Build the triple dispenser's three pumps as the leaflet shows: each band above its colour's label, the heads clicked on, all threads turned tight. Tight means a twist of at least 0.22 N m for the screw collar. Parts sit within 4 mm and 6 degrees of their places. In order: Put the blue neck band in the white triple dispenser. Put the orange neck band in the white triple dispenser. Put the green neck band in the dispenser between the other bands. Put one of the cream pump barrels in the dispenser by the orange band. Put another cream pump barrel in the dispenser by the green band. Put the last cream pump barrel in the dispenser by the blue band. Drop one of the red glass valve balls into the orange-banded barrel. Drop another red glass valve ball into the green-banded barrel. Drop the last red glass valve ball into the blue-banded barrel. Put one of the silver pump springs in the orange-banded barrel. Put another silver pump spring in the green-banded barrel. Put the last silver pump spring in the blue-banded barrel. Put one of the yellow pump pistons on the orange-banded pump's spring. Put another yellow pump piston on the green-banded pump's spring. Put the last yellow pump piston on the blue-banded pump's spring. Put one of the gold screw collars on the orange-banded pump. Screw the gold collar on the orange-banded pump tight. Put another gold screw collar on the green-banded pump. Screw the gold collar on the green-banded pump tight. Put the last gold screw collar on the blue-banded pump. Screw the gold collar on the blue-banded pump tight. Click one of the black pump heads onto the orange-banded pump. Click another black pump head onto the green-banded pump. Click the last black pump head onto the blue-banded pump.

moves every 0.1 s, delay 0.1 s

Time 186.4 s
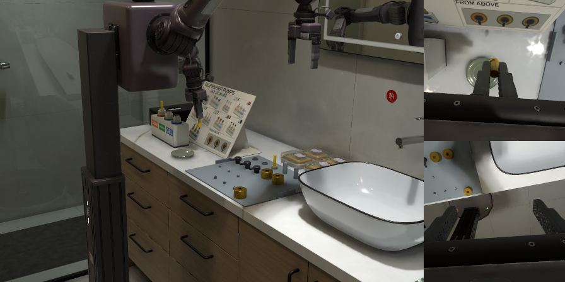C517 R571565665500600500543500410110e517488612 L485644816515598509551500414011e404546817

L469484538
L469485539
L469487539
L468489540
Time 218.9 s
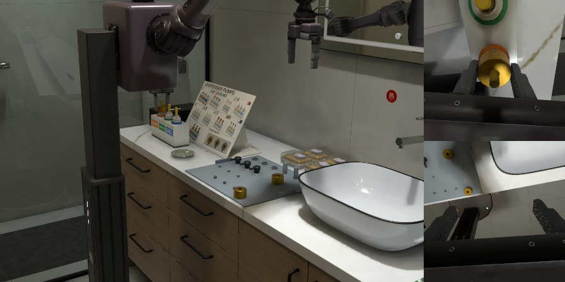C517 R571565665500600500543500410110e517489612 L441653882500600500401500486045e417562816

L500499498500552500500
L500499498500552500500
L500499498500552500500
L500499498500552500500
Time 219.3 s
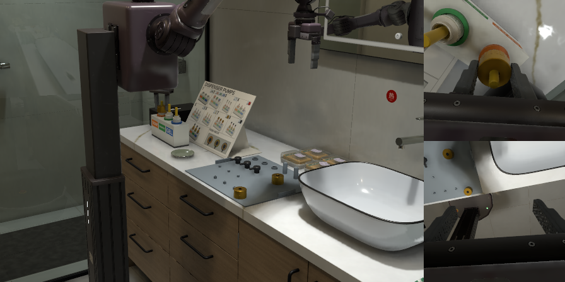C517 R571565665500600500543500410110e517489612 L441653882500600500421500561045e417560817

L500499498500552500500
L499499498500552500500
L499499498500552500500
L499499498500552500500
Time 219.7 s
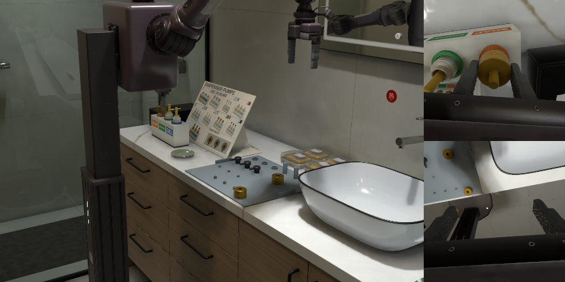C517 R571565665500600500543500410110e517489612 L441653882500600500488500599045e416559817

L499499498500553500500
L500499498500553500500
L500499499500552500500
L500499499500552500500
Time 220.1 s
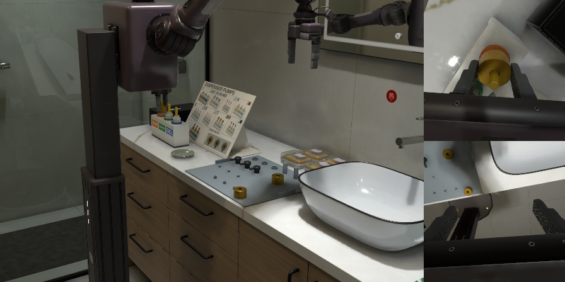C517 R571565665500600500543500410110e517489612 L441653882500600500556500583045e416557817

L500499499500552500500
L500499499500552500500
L500499499500552500500
L500499499500552500500
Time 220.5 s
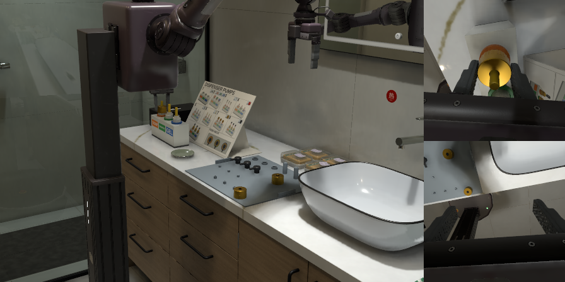C517 R571565665500600500543500410110e517489612 L441653882500600500598500518045e417556818

L500499499501552500500
L500499499501552500500
L500499499500552500500
L500499499500552500500
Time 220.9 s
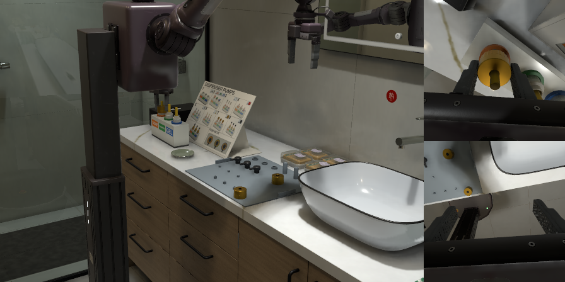C517 R571565665500600500543500410110e517489612 L441654882500600500576500434045e417554818

L500499499501552500500
L500499499501552500500
L500499499500552500500e505494500
L501499499500549500500
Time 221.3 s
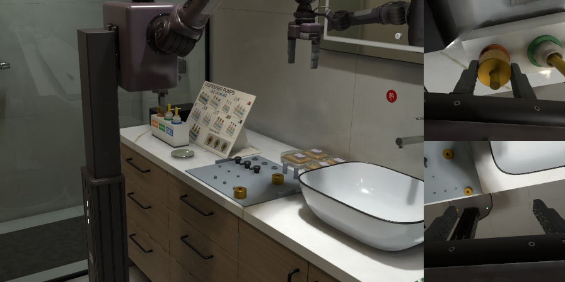C517 R571565665500600500543500410110e517489612 L441654882500600500506500400045e417552819

L501499499501530500500
hold
L500499498500502500500
hold
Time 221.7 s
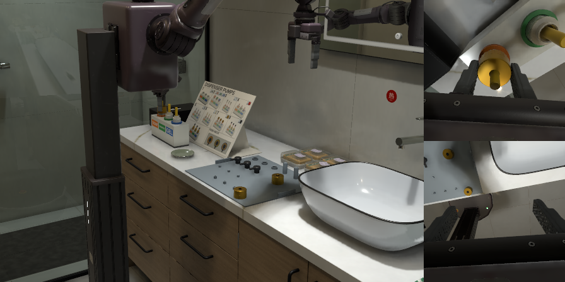C517 R571565665500600500543500410110e517489612 L441654882500600500478500402045e417551819

hold
L500499498500499500510
L500499498500499500507
hold
hold
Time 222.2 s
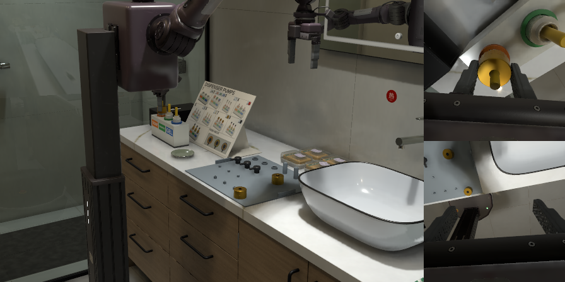C517 R571565665500600500543500410110e517489612 L441654882500600500479500402045e417551819

hold
hold
L499498498500497500500
L499498498501479500500
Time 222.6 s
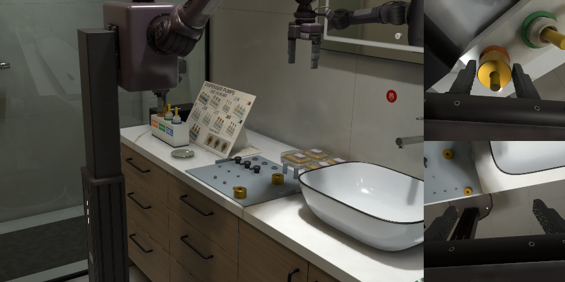C517 R572565665500600500543500410110e517489612 L441654882500600500479500402052e417551819

L499499499501459500500
L499499499500450500500
L499499498500449500500
L500499498500449500500
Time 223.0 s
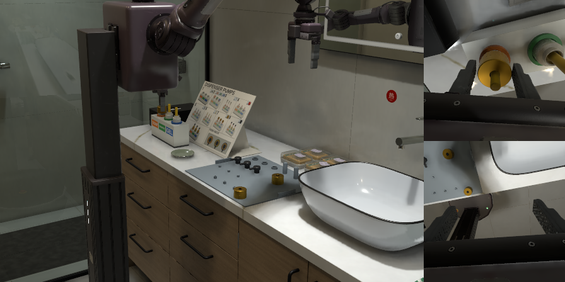C517 R571565665500600500543500410110e517489612 L441654882500600500539500408052e417553818

L500498498500449499500
L499498498500449500500
L498498498500449500500
L500499497500449500500
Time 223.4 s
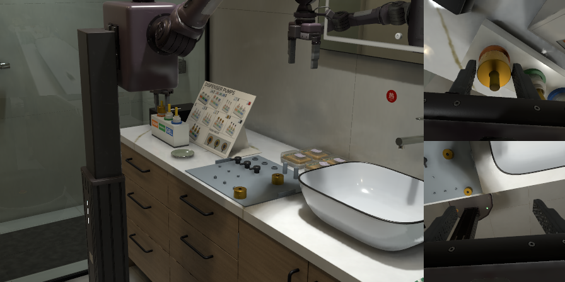C517 R571565665500600500543500410110e517489612 L441654882500600500593500463052e417555818

L499499498501449500500
L500499498500450500500
L499498498500450500500
L500499498500449500500
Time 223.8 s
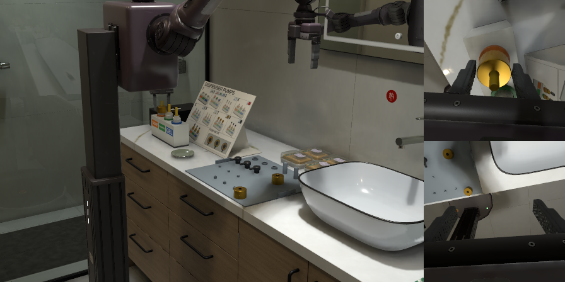C517 R571565665500600500543500410110e517489612 L441654882500600500596500529052e416556818

L499499498500449500500
L499499498500449500500
L499499498500449500500
L500499497500449500500
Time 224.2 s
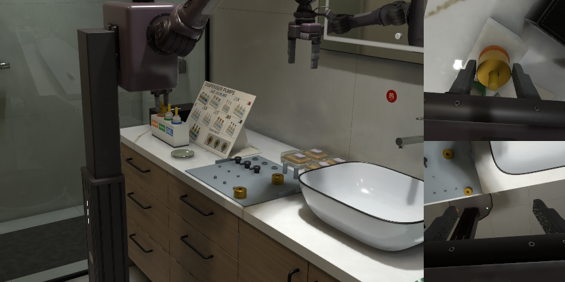C517 R571565665500600500543500410110e517489612 L441654883500600500538500592052e417558817

L500498497500449500500
L499498498500449500500
L499499498500450500500
L499499497500450500500
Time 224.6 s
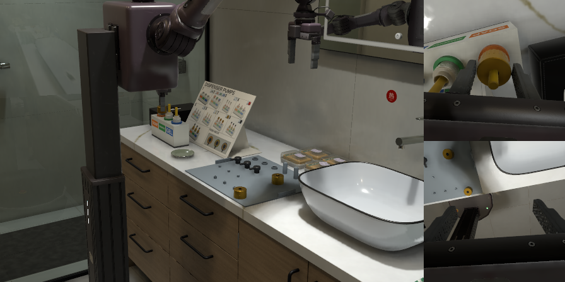C517 R571565665500600500543500410110e517489612 L441654882500600500462500592052e417560817

L500498497500449500500
L499499497500449500500
L499499498500449500500
L499498498500449500500
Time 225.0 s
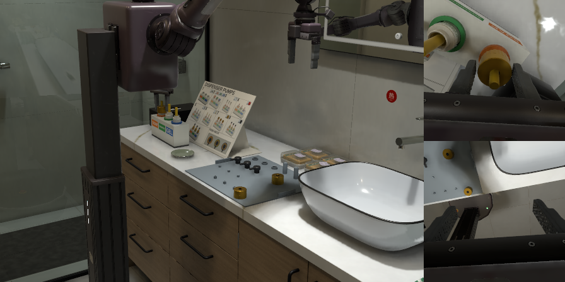C517 R571565665500600500543500410110e517489612 L441654882500600500408500539052e417562816

L500498498500449500500
L500499497500449500500
L499499497501453500500
L499498498501471500500
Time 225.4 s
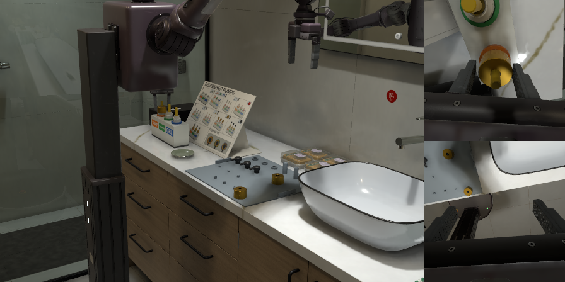C517 R572565665500600500543500410110e517489612 L441654882500600500407500463052e417564816

L499498498e502497501
hold
L499498498500500500489
hold
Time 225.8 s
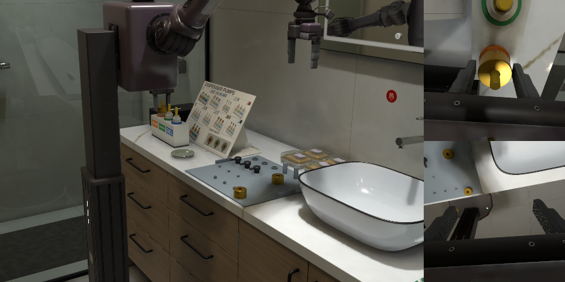C517 R571565665500600500543500410110e517488612 L441654882500600500414500448052e417563816

hold
hold
L500499498
hold
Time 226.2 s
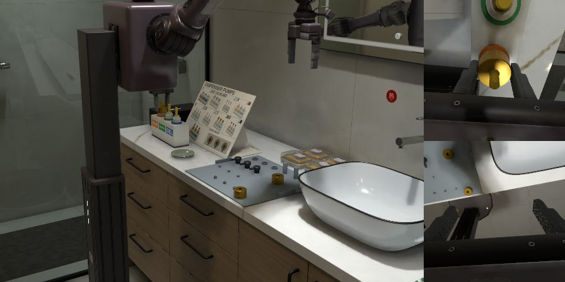C517 R571565665500600500543500410110e517489612 L441654882500600500415500448045e417563816

L500499498500504499495
L500499498500522499500
L500499498500542500500
L500499498501551500500
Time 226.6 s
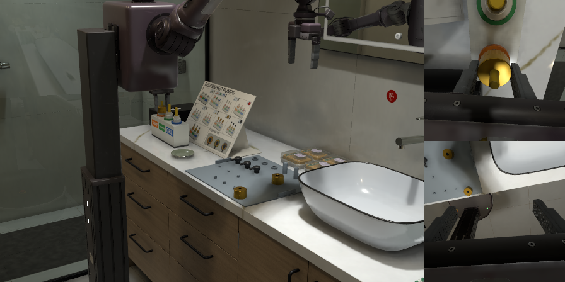C517 R571565665500600500543500410110e517489612 L441654882500600500405500469045e418562816

L500499498501552499500
L500499498500552500500
L500499498500552500500
L500499498500552500500
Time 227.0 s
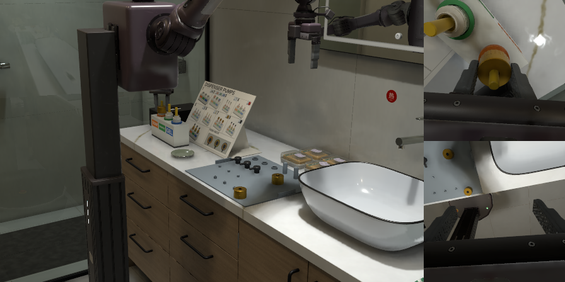C517 R571565665500600500543500410110e517489612 L441654882500600500407500538045e417561817

L500499498500552500500
L499499498500552500500
L499499498500552500500
L499499498500552500500
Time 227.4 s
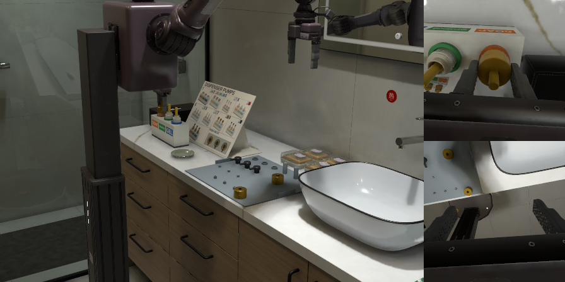C517 R571565665500600500543500410110e517488612 L441654882500600500472500596045e417559817

L499499498500552500500
L499499498500552500500
L499499499500552500500
L499499499500552500500
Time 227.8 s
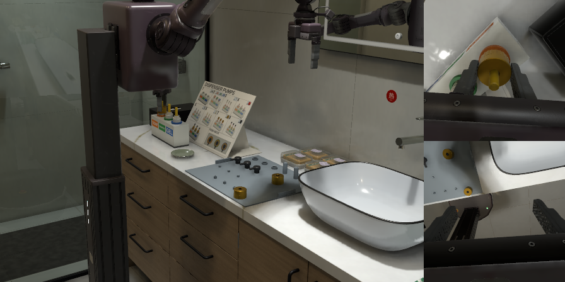C517 R571565665500600500543500410110e517488612 L441654882500600500549500587045e417558817

L499499499500552500500
L500499499500553500500
L500499499500552500500
L500499499500552500500
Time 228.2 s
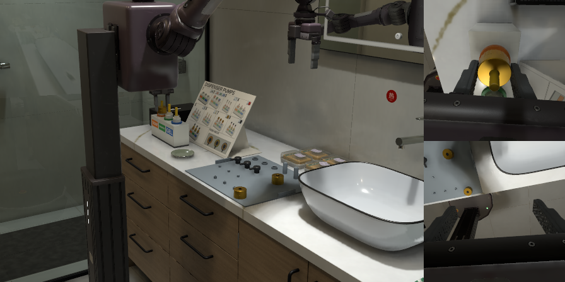C517 R571565665500600500543500410110e517488612 L441654882500600500597500525045e417556818

L500499499501552500500
L500499499501552500500
L500499499500552500500
L500499499500552500500
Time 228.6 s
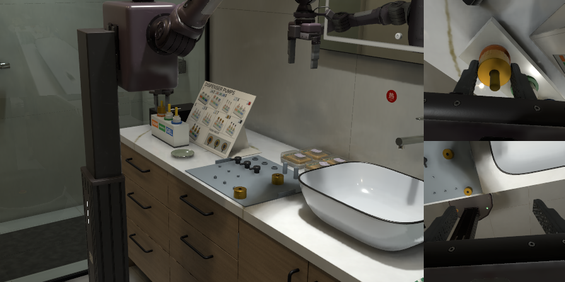C517 R571565665500600500543500410110e517488612 L441654882500600500586500448045e417555818

L500499499501552500500
L500499499500552500500e504493500
L500499499500553500500
L501499499500553500500
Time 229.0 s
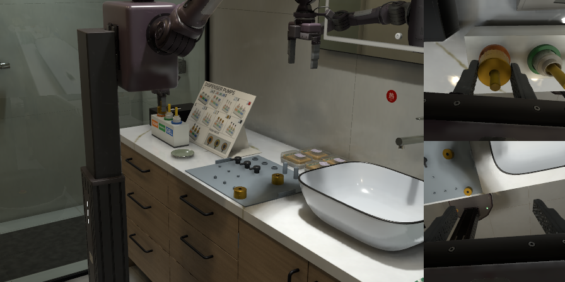C517 R571565665500600500543500410110e517489612 L441654882500600500522500403045e417552819

L501499499500549500500
L501499498500530499500
L501499498500510499500
hold
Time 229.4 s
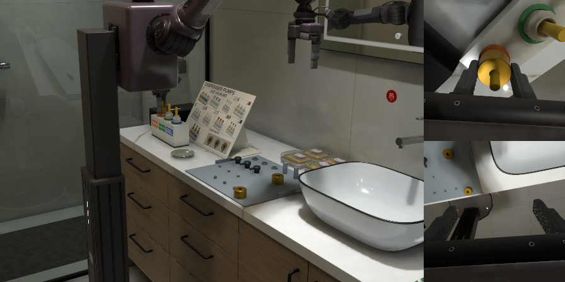C517 R571565665500600500543500410110e517489612 L441654882500600500466500406045e417551819

hold
L500499498500500500510
L500499498500500500508
hold
hold
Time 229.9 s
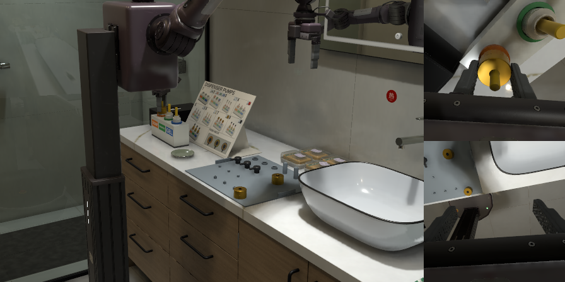C517 R571565665500600500543500410110e517489612 L441654882500600500466500406049e418551819

hold
hold
L499499498500488500500
L499499498500467500500
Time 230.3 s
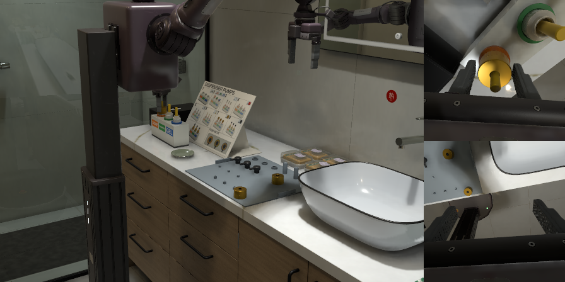C517 R571565665500600500543500410110e517489612 L441654882500600500468500405053e418551819

L500498498501452500500
L499498498501448500500
L499499498500448500500
L499499498500448500500
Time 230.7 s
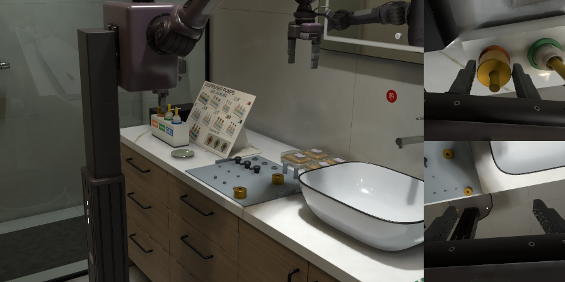C517 R571565665500600500543500410110e517489612 L441654882500600500538500407053e417552819

L500499499500448500500
L500499499500448500500
L499499498500448500500
L499498498501448500500
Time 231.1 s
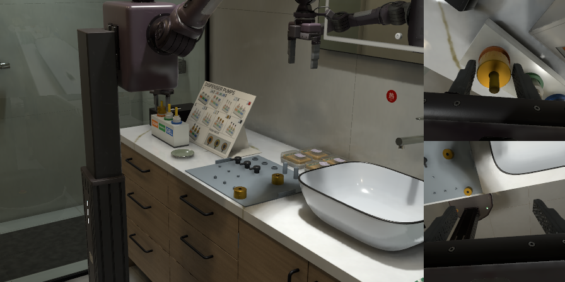C517 R572565665500600500543500410110e517489612 L441655882500600500596500472053e418555818

L499498498500448500500
L499498498500449500500
L499499497500449500500
L500499497500448500500
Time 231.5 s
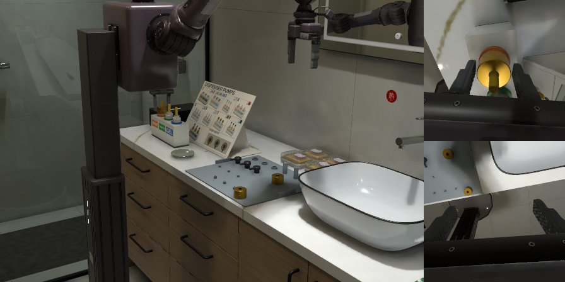C517 R571565665500600500543500410110e517489612 L441654882500600500592500540053e418557818

L500499498500448500500
L500499498500448500500
L499499498501449500500
L499498497501448500500
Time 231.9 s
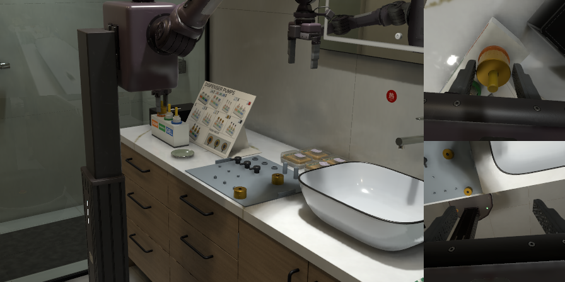C517 R572565665500600500543500410110e517489612 L441655882500600500526500596053e417559817

L499498497500448500500
L499499498500448500500
L499499498500448500500
L500499498500448500500
